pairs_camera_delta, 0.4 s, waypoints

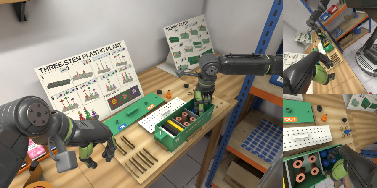R 244 75 812, 2 99 13, 15 -14 98, 37, tips 14 21 124, 24 73 126, 6 73 126, -10 43 56, -22 42 51. L -101 161 474, 1 81 59, -73 41 -54, 20, tips 15 -30 124, 24 -64 126, 6 -65 126, -10 -40 66, -21 -39 60. Base. Camera 614, 0 -80 -60

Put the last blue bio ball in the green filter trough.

R: position x=-1 y=-19 z=-14 grip=+2 thumb thumb_x=+0 thumb_y=-2 thumb_z=+0 index index_x=+0 index_y=-1 index_z=+0 middle middle_x=+0 middle_y=+0 middle_z=+0 ring ring_x=+0 ring_y=-2 ring_z=+4 little little_x=+0 little_y=-1 little_z=+3 | L: position x=+0 y=+0 z=+0 grip=-1 thumb thumb_x=+0 thumb_y=+0 thumb_z=+0 index index_x=+0 index_y=+1 index_z=+0 middle middle_x=+0 middle_y=+0 middle_z=+0 ring ring_x=+0 ring_y=+0 ring_z=+0 little little_x=+0 little_y=+0 little_z=+0 | base forward=+0 left=+0 turn_left=+0.0
